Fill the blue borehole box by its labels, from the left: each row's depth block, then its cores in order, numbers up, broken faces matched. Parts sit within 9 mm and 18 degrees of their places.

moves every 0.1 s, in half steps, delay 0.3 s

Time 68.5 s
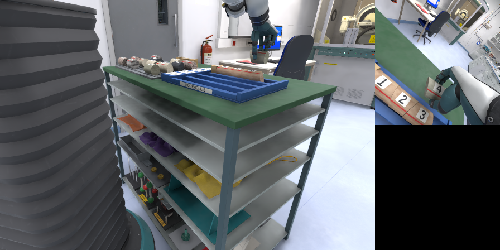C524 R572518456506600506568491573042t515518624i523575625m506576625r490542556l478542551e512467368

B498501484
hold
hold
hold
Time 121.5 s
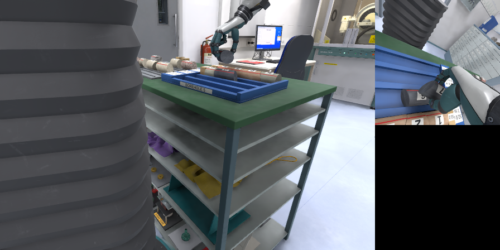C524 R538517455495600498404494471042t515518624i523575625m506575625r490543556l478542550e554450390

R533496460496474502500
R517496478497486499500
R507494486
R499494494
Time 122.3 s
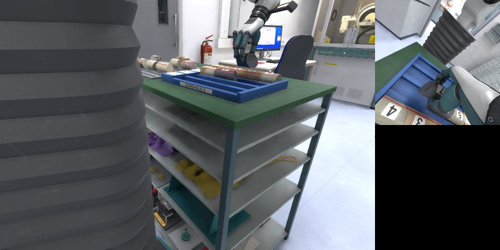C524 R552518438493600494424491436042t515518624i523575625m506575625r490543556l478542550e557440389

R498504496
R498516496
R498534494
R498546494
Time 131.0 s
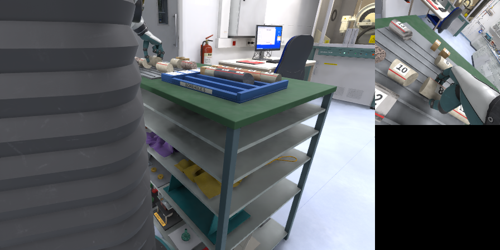C524 R456527520500600499578501563042t515519624i523576625m506576625r490540560l479540555e452478425

R592470481500428504500
R585484475503422501500r499501499l500501499
R573488471504420498500
R559492466505418496500
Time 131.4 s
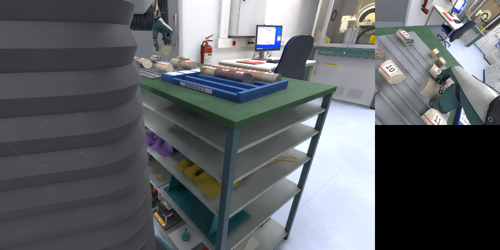C524 R469515518496600496556505583042t515519624i523576625m506576625r491541557l479540553e462485422

R550496464506420498500r500502499l500501499
R543500458504420498500
R541500452502420499500
R540500446500418500500
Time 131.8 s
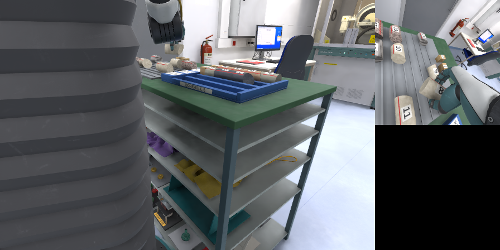C524 R483514513500600497506503600042t515519624i523576625m506576625r490541557l478541552e482493416

R540502440498420501500
R544502434496420502500
R549500425496420502500
R560496420496420502500
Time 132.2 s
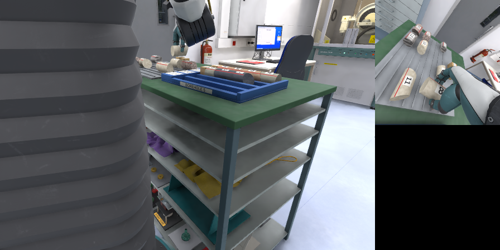C524 R492516504502600499454502589042t515519624i523576625m506576625r490543556l478541551e505493409

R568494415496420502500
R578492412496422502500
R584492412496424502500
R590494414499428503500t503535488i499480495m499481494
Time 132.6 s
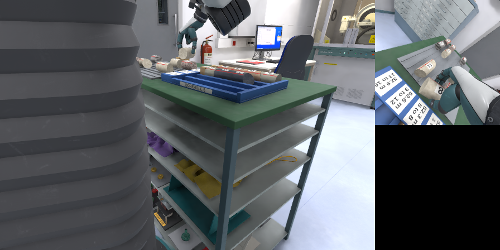C524 R502516490503600498415503553042t515519624i523576625m506576625r490543556l478541551e526484404

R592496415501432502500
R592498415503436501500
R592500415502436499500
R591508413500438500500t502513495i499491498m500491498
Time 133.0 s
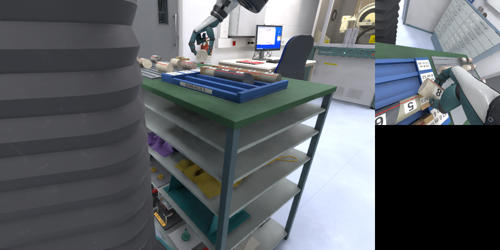C524 R518516474503600499400503505039t515520624i523574625m506574625r490543556l478541551e541471398

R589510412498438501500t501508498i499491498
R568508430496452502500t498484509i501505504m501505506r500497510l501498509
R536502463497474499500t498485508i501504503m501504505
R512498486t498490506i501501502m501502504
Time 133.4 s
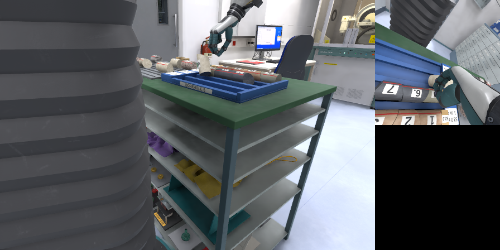C524 R535517459502600502407503464000t517551616i522558622m505555620r490543556l478541551e551458393

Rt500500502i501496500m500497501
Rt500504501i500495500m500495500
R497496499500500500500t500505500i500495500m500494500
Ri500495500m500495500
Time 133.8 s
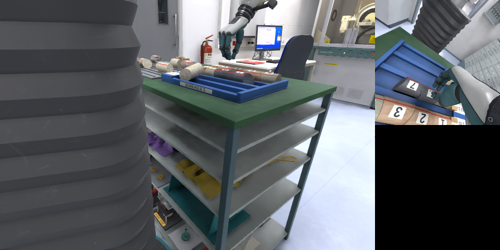C524 R542518452502600502414502448006t515537624i524560625m507558625r490540566l479539560e554452390

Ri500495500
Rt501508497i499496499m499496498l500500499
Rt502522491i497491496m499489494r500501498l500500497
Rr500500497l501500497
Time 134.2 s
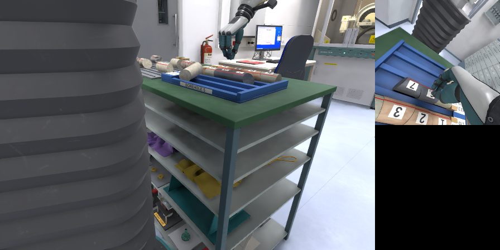C524 R542518452502600502414502448000t515542625i524554626m506552626r490540566l479539560e554452390

R496496500t502515494i499494497m499493496r500500498
R489488505502504499500t501501498i501504500m500504499l501500500
R477480512504508498500t500479501i502520501m501523502r500500502l500500502
R452478531508518494500t500467501i501526501m500526501
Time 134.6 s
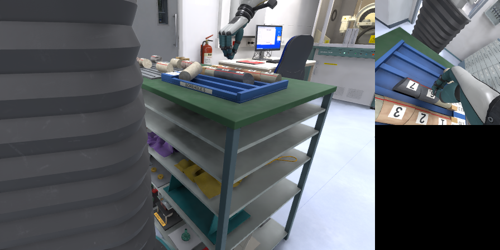C524 R542518452502600502414502448000t515545624i523552625m507551625r490540563l479539557e554452390

R427482548512526493500t499468501i500522500m499525500r500500502l500500502
R406486560516534491500i499513499
R393492561519540488500t500494500
R386496553520544485500t500499500
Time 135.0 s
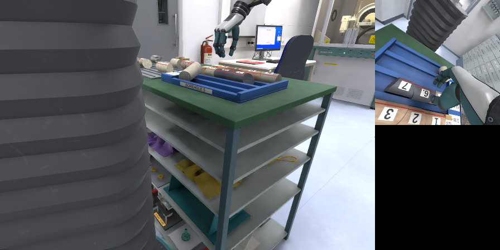C524 R536515456504600505411506455037t516522625i525574626m507574626r490540565l479539559e554450391

R382500539522548484500
R383500521523552484500
R392502502523554482500
R413500485521556482500
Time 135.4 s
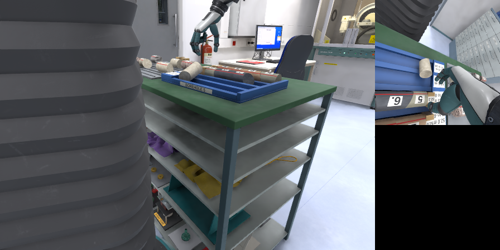C524 R517514467515598513403517481057t515511624i524583625m506583625r490540566l479539559e551459392

R436500473519560483500
R461500464518564481500
R478500459516566482500
R492500456513566484500
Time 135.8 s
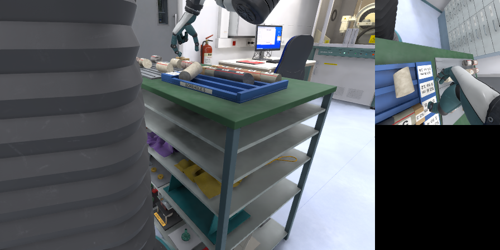C524 R499514467532593518406528519057t515511624i524583625m506583625r490540566l479539560e541478388

R499500452508562483500
R501502452505556485500
R497502453501546487500
R497500462500534489500
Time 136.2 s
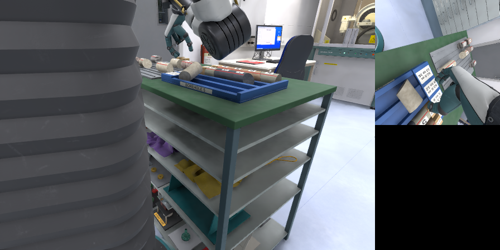C524 R496514459547588510427533559057t515511624i524583625m506583625r490540566l479539560e521498379

R498498475499522492500
R499498487498510496500
R498500496
hold
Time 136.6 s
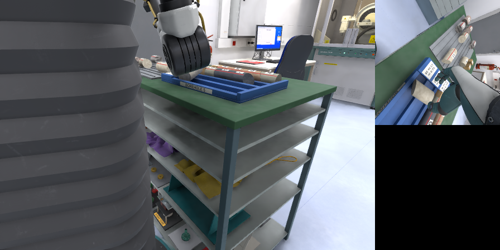C524 R496515451554584497449536578057t515511624i524583625m506583625r490540566l479539560e498508373

hold
hold
hold
hold
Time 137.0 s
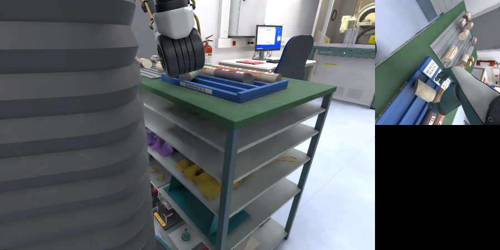C524 R496515450555583495451537579057t515511624i524583625m506583625r490540566l479539560e495509372

R496498502
hold
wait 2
R496498502
R495498504 B499500499
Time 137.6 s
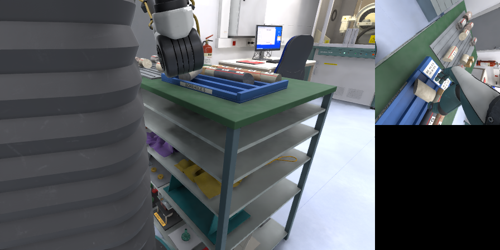C524 R496515450555583495451537579057t515511624i524583625m506583625r490540566l479539560e495509373

R493498509 B498501497
R492496512500498500500 B496503495
R490496517 B494504492
R486496523500496500500 B492504490
R486496528500494500500 B491505489
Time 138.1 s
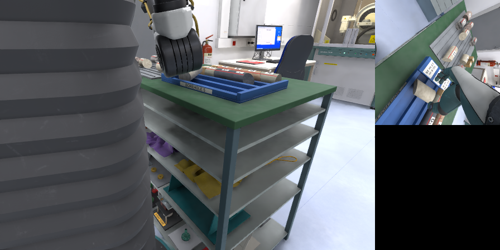C524 R496515450555583495451537579057t515511624i524583625m506583625r490540566l479539560e494509373

R485498532500494500500 B490505488
R483498538502494499500 B489506486
R481498543502494499500 B488507484
R480496545500492500500 B488508483
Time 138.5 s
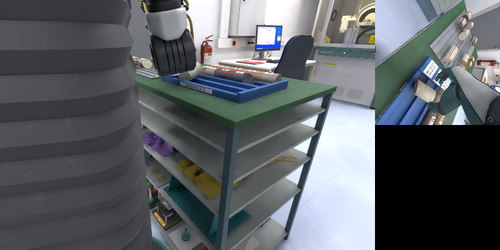C524 R496515450555584494452537579057t515511624i524583625m506583625r490540566l479539560e490509372

R477496547500492500500 B487508482
R477496549500492500500 B486508481
R478498551502492499500 B485508481
R478496551502490499500 B485508481
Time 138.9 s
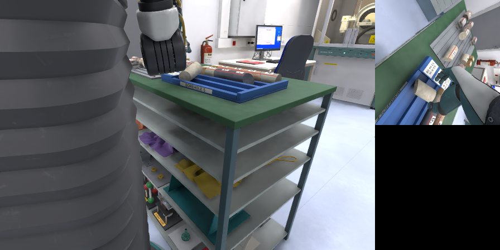C524 R496515450555583494452537579057t515511624i524583625m506583625r490540566l479539560e485508371

R478496551502490499500 B486508481
R478496551500492500500 B486508481
R477498549500492500500 B486508482
R478498546500492500500 B486508483
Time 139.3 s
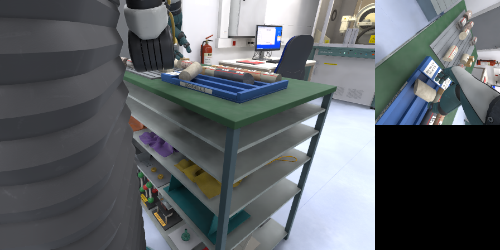C524 R496515450555583494452537579057t515511624i524583625m506583625r490540566l479539560e479507370

R479496544500492500500 B488507484
R482496540502494499500 B489507485
R485498537500494500500 B490506486
R485498532500494500500 B491505488
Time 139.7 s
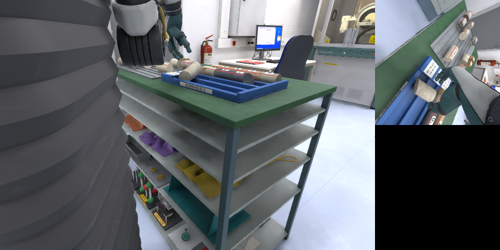C524 R496515449555583494452537579057t515511624i524583625m506583625r490540566l479539560e474504368

R488496527 B492504490
R490498522502496499500 B493504492
R492496517 B495503493
R493496509 B497502495
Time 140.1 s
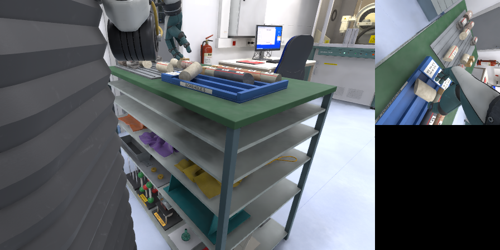C524 R496515450555583494452538579057t515511624i524583625m506583625r490540566l479539560e471501368

R495496504500498500500
hold
hold
hold
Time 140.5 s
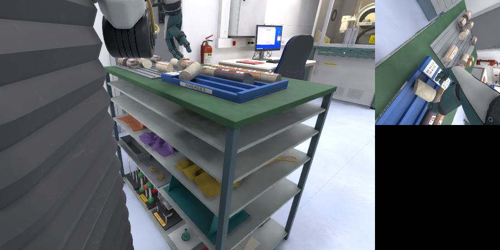C524 R496515449555583495452537580057t515511624i524583625m506583625r490540566l479539560e469499367

hold
hold
R497504497
R497514499
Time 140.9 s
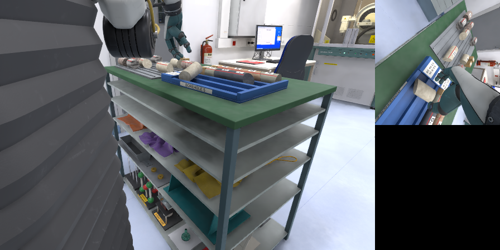C524 R496515450555583495451537579057t515511624i524583625m506583625r490540566l479539560e469499367

R502530499
R507540497
R516544496
R520540496
